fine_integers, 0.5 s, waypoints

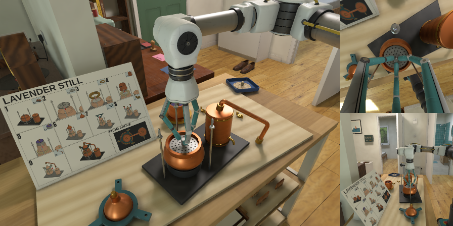R 488 1 897, 0 0 -100, -87 -50 0, 14, tips 0 -14 198, 10 7 198, -12 7 199. Base. Camera 145 322 1329, 63 -51 -58, -66 -75 -7
48759,135,89746,27199,-15686,94,1434,0,-1390,19803,1034,685,19847,-1245,727,19878,0,0,0

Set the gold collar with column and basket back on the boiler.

50248,-974,99066,27211,-15689,113,7517,0,-4609,19907,3982,2284,19941,-3997,2293,19971,10,7,-2
